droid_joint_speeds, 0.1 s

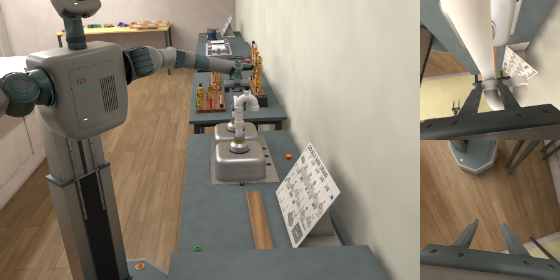R joints 42 93 -63 112 -96 70 101, 393 -587 289, 0 0 -100, 99 17 0, 67. L joints 108 122 -119 67 141 -90 -110, 197 730 349, 54 -63 -56, 77 64 0, 45. Torso joints 848. Base. Camera 1219 -697 984, -59 69 -42, 77 63 -4

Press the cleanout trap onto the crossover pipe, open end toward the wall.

[0.00, 0.00, 0.00, 0.00, 0.00, -0.01, 0.00, 0.48, 0.01, -0.01, -0.02, -0.02, 0.00, -0.02, -0.01, 0.53, 0.003, 0.000, 0.000, 0.00]
